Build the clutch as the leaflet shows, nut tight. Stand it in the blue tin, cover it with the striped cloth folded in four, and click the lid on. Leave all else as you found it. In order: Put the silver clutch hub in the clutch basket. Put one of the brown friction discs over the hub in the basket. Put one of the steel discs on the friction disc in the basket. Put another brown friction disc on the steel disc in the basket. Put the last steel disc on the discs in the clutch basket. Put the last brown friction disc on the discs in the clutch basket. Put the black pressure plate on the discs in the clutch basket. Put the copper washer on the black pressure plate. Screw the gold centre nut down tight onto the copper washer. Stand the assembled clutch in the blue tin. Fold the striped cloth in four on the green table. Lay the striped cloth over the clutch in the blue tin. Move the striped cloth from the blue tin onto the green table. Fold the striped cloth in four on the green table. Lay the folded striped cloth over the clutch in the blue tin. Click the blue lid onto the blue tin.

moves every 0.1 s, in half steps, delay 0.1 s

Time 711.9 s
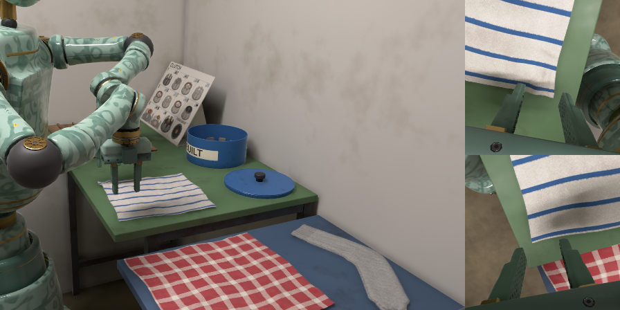C519 R447618509500600500591500542042e420577444 L425619557501600500409501458042e433544625

R496510503502500498500 L498510500502500498500
R495524505e488528502 L496524501502498498500
R493544505502498498500 L492542501502496498500
R493558507501496496500 L494552503501496496500
R493560507 L494556503
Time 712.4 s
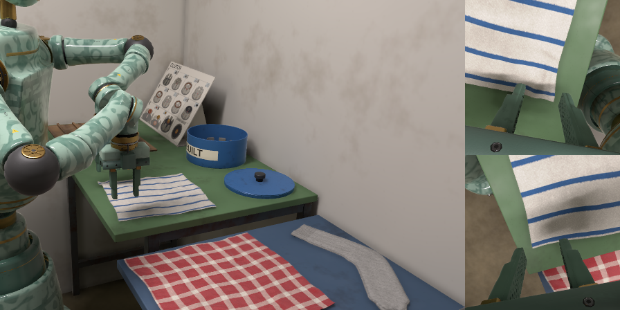C519 R446625510501600501590498543042e416584444 L424626557502600501410503457042e434549623

R495554505 L496550501
R498540502 L498536500
R498526500 L498524500
L498512500e500516500
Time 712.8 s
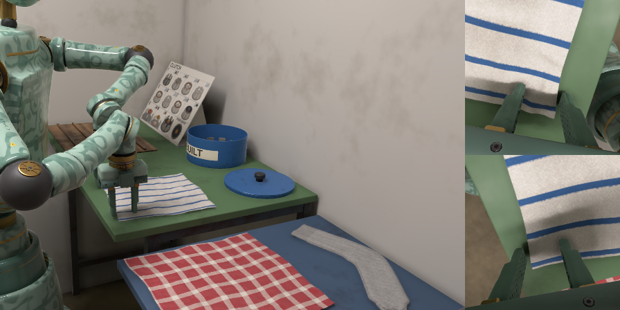C519 R445635510502600501590497544042e413590445 L424635557503600502410504456042e434555622

R498504500 Le500510502
R500500500
hold
hold
R500502500 L500502500
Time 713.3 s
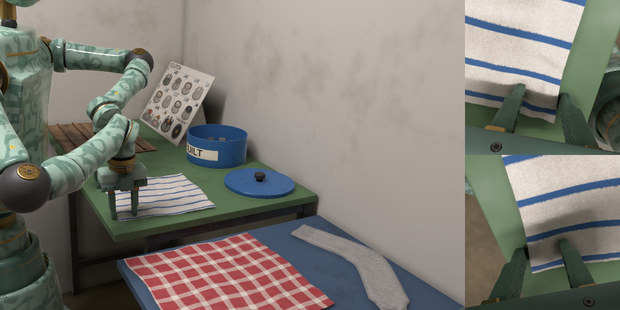C519 R445636510503600501590497544042e413591445 L424636557503600502410504456042e434556623

hold
R500504500
R500504500502500500491 L500502500500500500490
R504504501 L504502501
R509504505502500498490 L509502505502500498490
R511504507 L511504507502500498490
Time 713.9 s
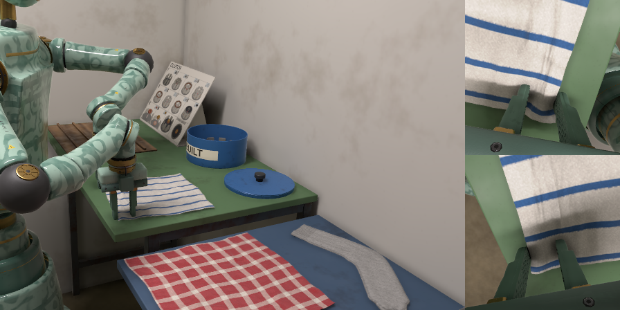C519 R446636511503600502590496544023e413591445 L425636557504600502410505457022e434556623

R511504505502500498492 L511502507502500498490
R513502506 L513502506502500498492
R511502505501500496493 L513502506501500496490
R509502505503500494493 L511502507503500494493
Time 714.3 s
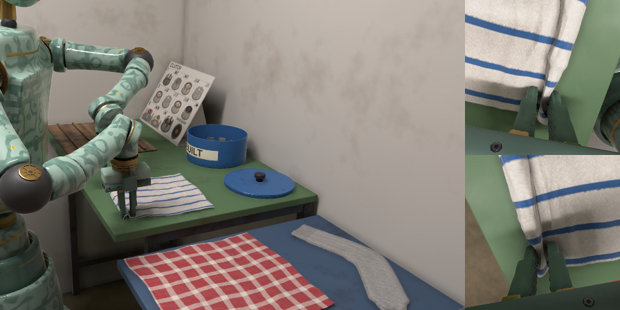C519 R448636512505600503590494544004e414591446 L427636558506600503410507457011e434555623

R509504505505500491495 L509502505505500491494
L506502503
hold
hold
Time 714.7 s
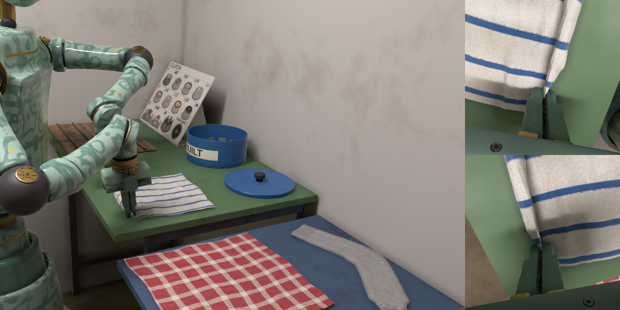C519 R449636512509600505590490543003e413592446 L428636559510599505410511457003e434554622

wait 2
R504492503500500500500 L504492503500498500500
R509478505498500502500 L509478505499498504500
R513454506495500507500 L513454508495500509500
R517436510493500511500 L517436510495500511500
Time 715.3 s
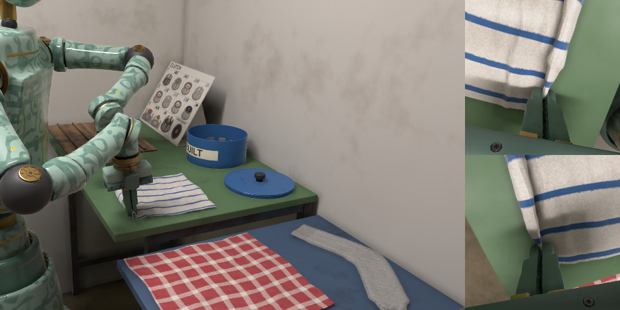C519 R450633513507600504590492543003e417589447 L429633559508600504411509456003e434551625

R522428513493500511500 L524428513495500509500
R528428514495500509500 L530430514497498506500
R535430518 L535432518
R541434521 L539436521498500502500
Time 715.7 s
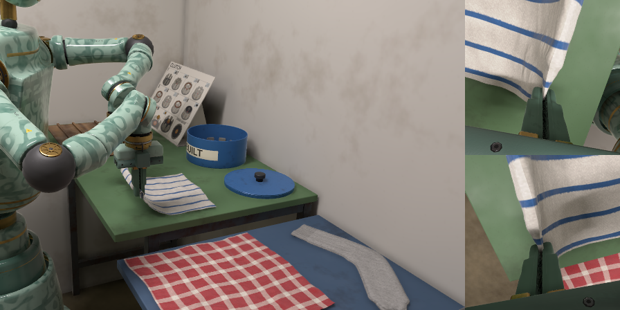C519 R456619515501600500590499543003e427577452 L435618562502600501410502455003e432542632

R548442524 L548444526
R556452529e534472546 L556452529
R563464532e531484554 L563464532
R567478533 L567478533
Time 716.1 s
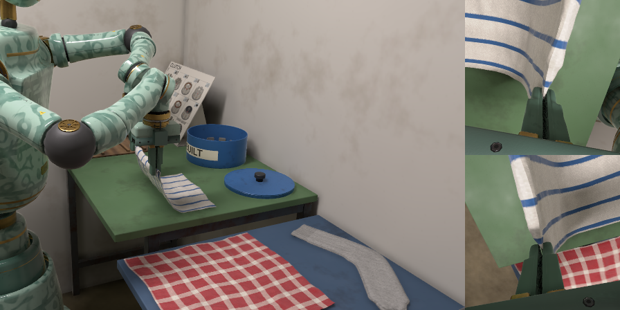C519 R468607521500600500590500543003e434571461 L447606568501600500410501456003e430538637

R569496535 L567498535502500500500
R569514535 L567514535
R563532532 L561532532
R554546529 L554544529
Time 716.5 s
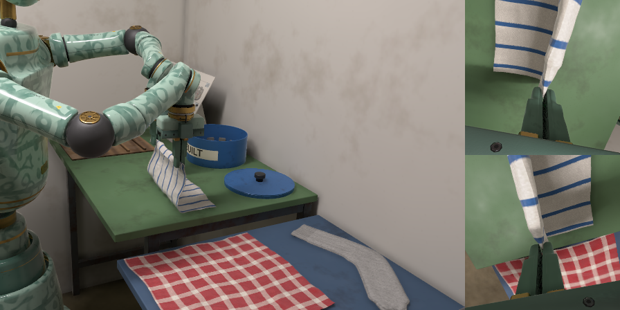C519 R481607528500600500590500543003e439572474 L459607574501600501410501456003e430542639

R541556521 L541554521
R530562516 L530560514
R521564509 L519562510
R515562506 L513558506
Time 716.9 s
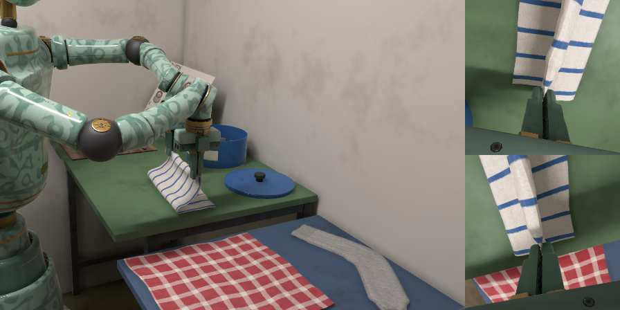C519 R489619532500600500590500543003e439579483 L468619578501600501410501456003e431551638

R509558505 L507554505
R504552503 L504548503
R502540502e492528513 L504540501
R502530500 L502530502
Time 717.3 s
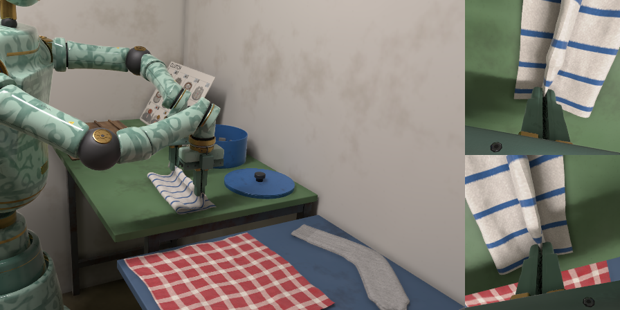C519 R491630533500600500590500543003e437585486 L470630579501600501410501456003e431558637

R500516500 L500516500
R500506500
hold
L498498500
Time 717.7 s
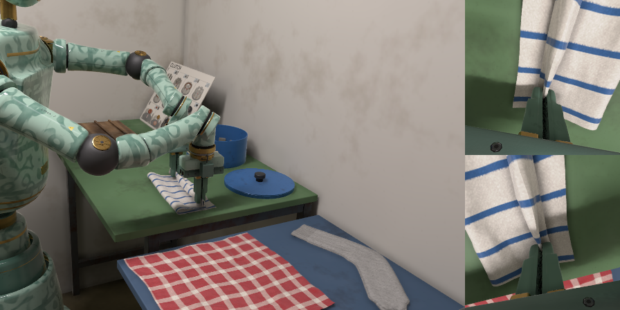C519 R491633533501600500590499543003e436587487 L470633579501600501410501456003e431559637

R500498500500500500533 L500498502500500500533
R506498503 L506498503
R513496508 L515498506
R520496512 L519496510
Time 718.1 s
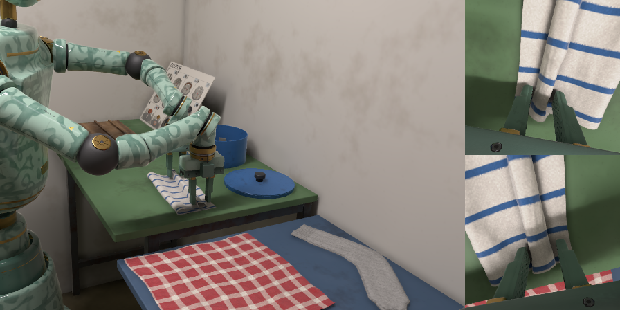C519 R492633533501600500590499543036e437586488 L471632580501600501410501456036e431560637

R524492511 L522490511
R524478513 L522476511
R522460511 L521462509
R513446508 L515448508
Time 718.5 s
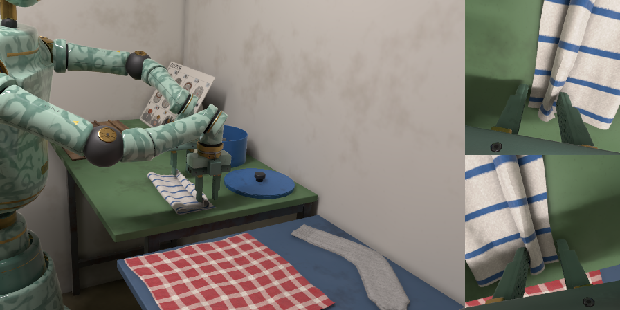C519 R498629536500600500590500544036e439581494 L476628582501600501410501456036e431558637

R504440503500500500500 L504442501
R500450500 L500450500
R500464498 L498464500
R500472500 L500472500
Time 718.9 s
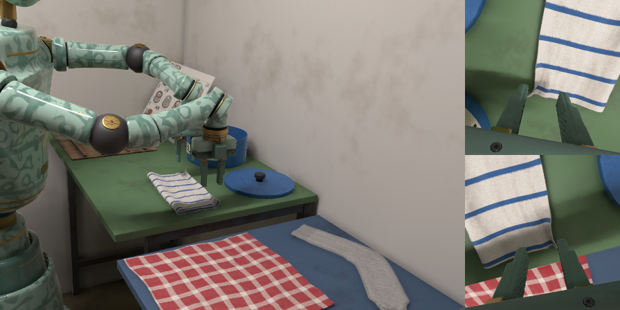C519 R499620536500600500590500543036e441576494 L477619583501600501410501456036e431552637

R500470500 L500470500
R498452500 L498452500
R498436498500502500500 L498434500500496500500
R498442498500514500500 L498440500500486500500
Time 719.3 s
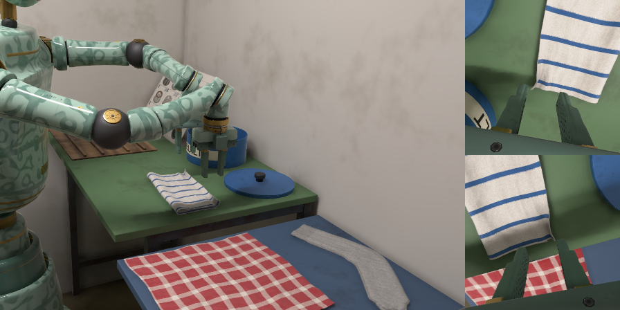C519 R499612536500600500590500543036e442571494 L477611583501600501410501455036e431547638

R498462498500526500500 L498462500500474500500
R500482500500532500500 L500484500500468500500
R500494500500534500500 L500494500500466500500
R498498500500532502500 L498498500500468500500
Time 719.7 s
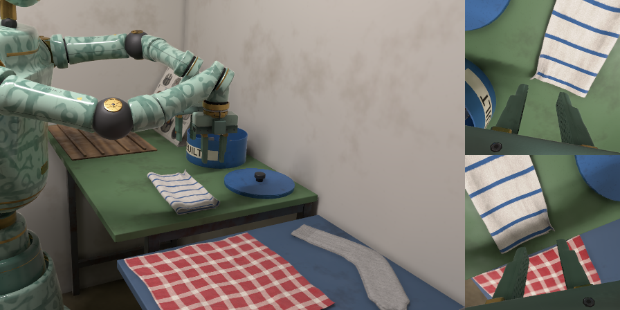C519 R499605536501600500596499526036e443567493 L477604583501600501420501440036e430542638

R498500500500528502500 L498498500500472500500
R498500500500520500500 L498500498500480500500
R500500500500512500500 L500500500500488500500
R500498500
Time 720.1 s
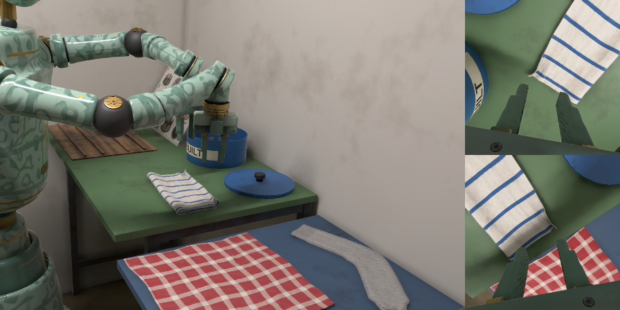C519 R499605536500600500600500509036e443567493 L477604583501600501432501426036e430541637

hold
R498498500 L498500500
hold
hold
B501498498
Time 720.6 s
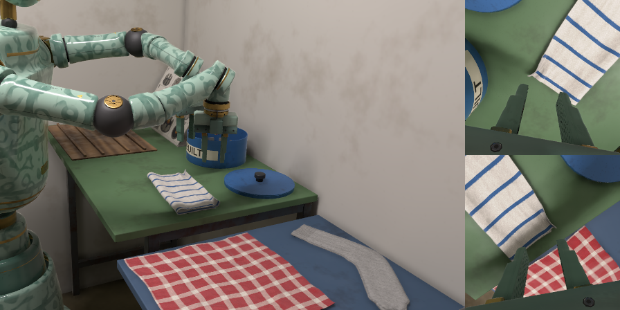C519 R499605536500600500600500508036e443567493 L477604583501600501433501426036e430541637

B504493496
B507488492
B509483489
B511479486
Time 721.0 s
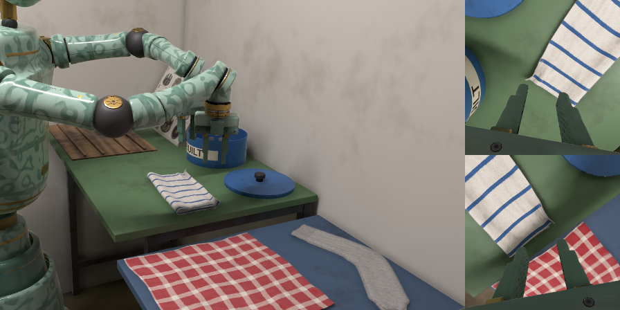C519 R501605531500600500600500506036e444567487 L480604578501600501432501427036e435541631

B514475484
B516471482
B517468480
B518465478
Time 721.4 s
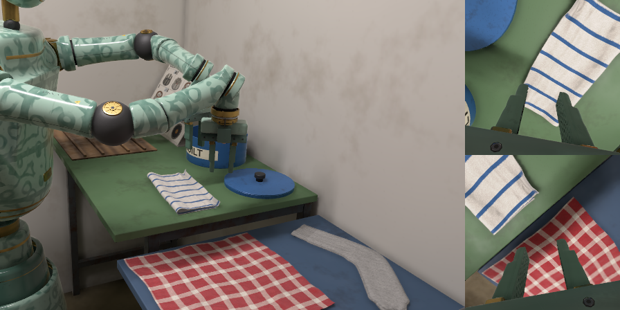C519 R506605513500600500600500501036e448567471 L487604560501600500428501430036e445541615

B520463476
B520462476
B520462476
B520462476
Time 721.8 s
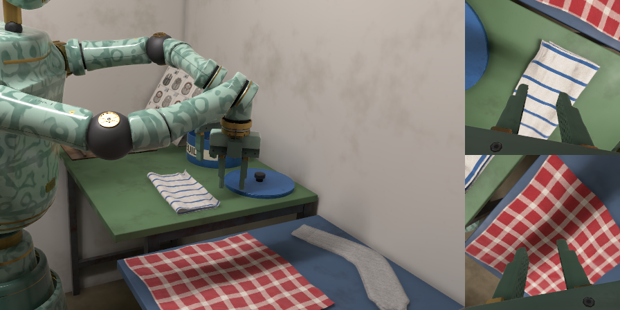C519 R512605486500600500600500495036e451567448 L497604535501600501424501435036e459541593

B520463476
B519465477
B518467478
B517469480
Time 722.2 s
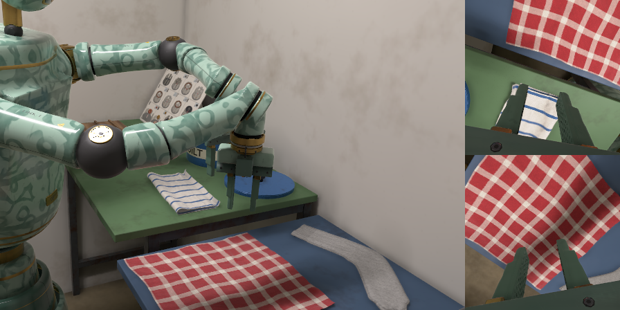C519 R516605460500600500599500488036e453567427 L504604510501600501420501441036e470541571

L498498500 B515473483
B512477485
B510482488
B508486491
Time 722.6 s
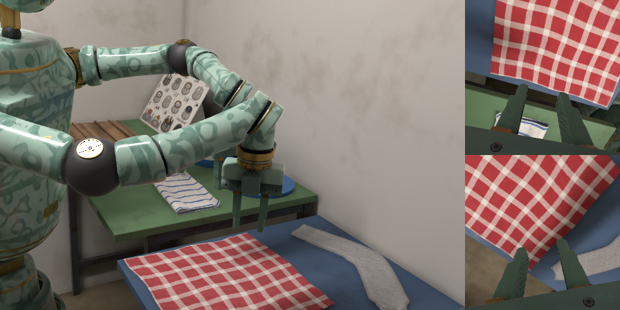C519 R518605440500600500598500483036e453567412 L509604490501600501417501445036e477541555

B505491494
hold
hold
hold
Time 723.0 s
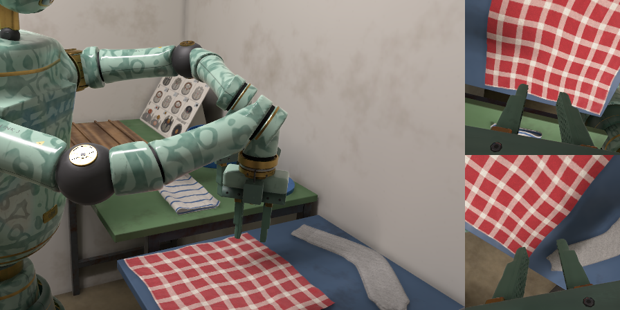C519 R519605436500600500598500481036e453567409 L510604486501600501416501446036e479541551

hold
hold
hold
hold
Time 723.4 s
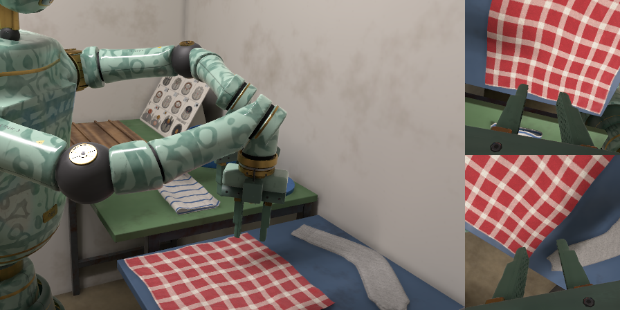C519 R518605436500600500598500481036e453567409 L510604486501600500416501446036e478541552

R494498497500504500500 L493500509500496500509
R487500490500510500500 L488502520500490500500
R473500481500520500500 L479504539500482500500
R464498474500528500500 L471506556500476500500
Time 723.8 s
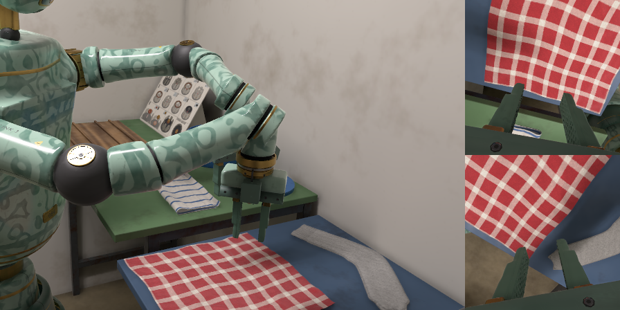C519 R516605434500600500597500474036e452567405 L507605491501600500420501440045e478540556

R456498470500534500500 L463508570500470500500
R453498468500538500500 L460510576500466500500
R453500468500536502500 L458510580500464500500
R458500469500532502500 L458510580500464502500
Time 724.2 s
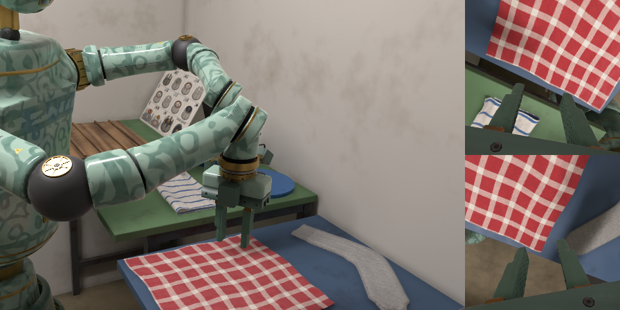C519 R508605429501600500589499454036e446568392 L501607504502600500433501425045e475538573

R467498478500524502500 L458510580500464502500
R478498487500516502500 L458510578500464502500
L458510578500464500500
R496500499 L458510580500464502500
